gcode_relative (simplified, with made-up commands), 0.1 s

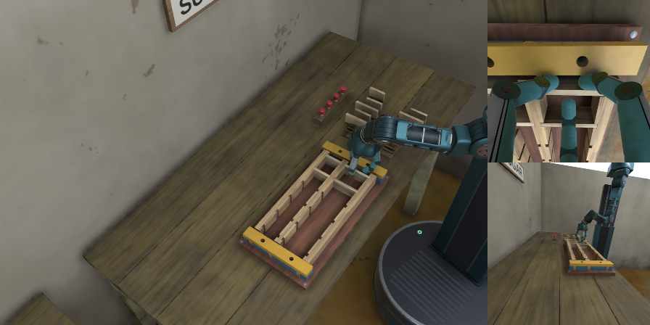R 313 -290 67, 8 0 -100, 28 96 2, 29, tips 0 -23 153, 20 11 153, -19 11 152. Base. Camera 1109 301 1260, -34 -55 -77, -80 60 -7

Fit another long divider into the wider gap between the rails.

G91 G1 X-0.1 Y0.0 Z2.3 A0.0 B0.0 C0.0 S29.6
M100 (index) -1.2 -0.2 -0.5
